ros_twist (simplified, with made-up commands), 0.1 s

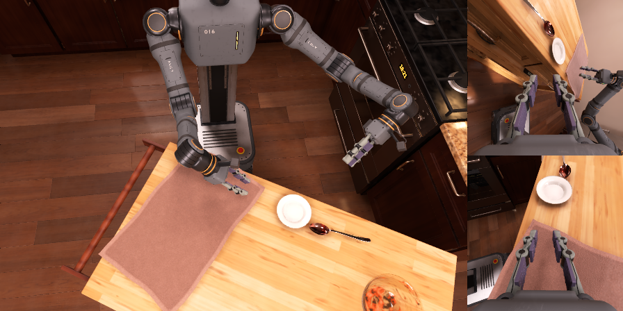R 646 24 989, 23 68 -70, 95 -31 0, 30. L 599 389 1016, 47 -67 -57, 2 -64 77, 30. Camera 1002 -78 1948, -44 8 -90, 11 99 3

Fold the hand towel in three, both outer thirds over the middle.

right_twist: {linear: {x: 0.081, y: -0.228, z: 0.006}, angular: {x: -0.01, y: 0.04, z: -0.46}}
right_gripper: {position: 0.030}
left_twist: {linear: {x: 0.000, y: 0.000, z: 0.000}, angular: {x: 0.00, y: 0.00, z: 0.00}}
left_gripper: {position: 0.030}
